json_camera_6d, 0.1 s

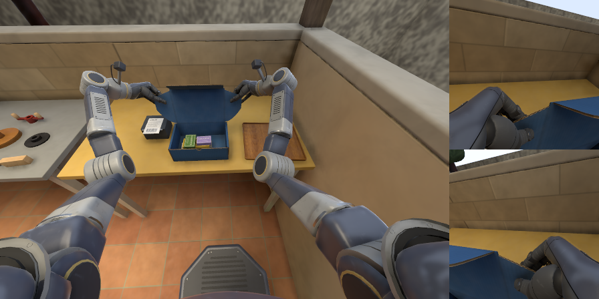R 36 -230 678, -73 46 51, -4 -77 63, 0, tips 15 39 125, 21 53 126, 4 51 126, -12 49 122, -28 50 109. L -272 -220 669, 73 41 55, 5 77 -64, 0, tips 15 -39 125, 20 -53 126, 4 -52 124, -12 -49 122, -27 -51 109. Base. Head -2 50. Camera 582, 0 -63 -77
{"right": {"position": [0.036, -0.230, 0.678], "rotation": [-0.684, -0.441, -0.581, -0.042, -0.772, 0.634], "gripper": 0.000, "thumb": [0.015, 0.039, 0.125], "index": [0.021, 0.053, 0.126], "middle": [0.004, 0.051, 0.126], "ring": [-0.012, 0.049, 0.122], "little": [-0.028, 0.050, 0.109]}, "left": {"position": [-0.272, -0.220, 0.669], "rotation": [0.679, -0.491, -0.546, 0.045, 0.770, -0.636], "gripper": 0.000, "thumb": [0.015, -0.039, 0.125], "index": [0.020, -0.053, 0.126], "middle": [0.004, -0.052, 0.124], "ring": [-0.012, -0.049, 0.122], "little": [-0.027, -0.051, 0.109]}, "base": [0.000, 0.000, 0.000], "head": [-0.043, 0.879]}

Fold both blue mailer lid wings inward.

{"right": {"position": [0.036, -0.230, 0.678], "rotation": [-0.684, -0.441, -0.581, -0.042, -0.772, 0.635], "gripper": 0.000, "thumb": [0.017, 0.055, 0.117], "index": [0.020, 0.043, 0.122], "middle": [0.004, 0.046, 0.122], "ring": [-0.012, 0.046, 0.121], "little": [-0.028, 0.049, 0.109]}, "left": {"position": [-0.272, -0.220, 0.670], "rotation": [0.679, -0.490, -0.547, 0.047, 0.772, -0.633], "gripper": 0.000, "thumb": [0.017, -0.059, 0.117], "index": [0.020, -0.044, 0.121], "middle": [0.004, -0.051, 0.124], "ring": [-0.012, -0.050, 0.122], "little": [-0.027, -0.052, 0.109]}, "base": [0.000, 0.000, 0.000], "head": [-0.045, 0.879]}
